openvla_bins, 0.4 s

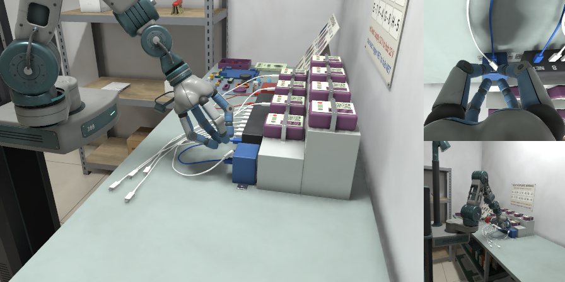R 20 -10 883, 55 81 18, 77 -58 26, 26, tips 0 -23 158, 21 0 158, 0 22 158, -22 0 158. Base. Camera 1276, -1 -90 -44

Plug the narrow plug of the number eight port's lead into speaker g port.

112 138 112 131 93 122 50 128 128 128 128 128 128 128 128 128 128 128 128 128 128 128
